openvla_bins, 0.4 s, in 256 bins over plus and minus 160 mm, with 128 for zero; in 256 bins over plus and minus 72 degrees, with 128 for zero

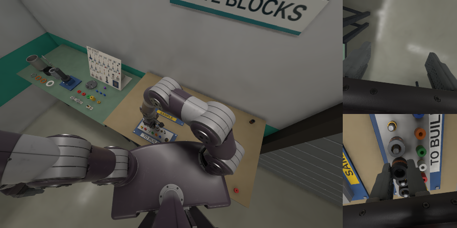R -123 75 835, 0 47 88, -48 78 -41, 26. L -491 252 493, 1 46 89, -37 83 -43, 94. Base. Camera 863, 0 -46 -89

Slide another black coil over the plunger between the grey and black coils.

127 135 143 128 128 128 0 128 128 128 128 128 128 255 128 128 128
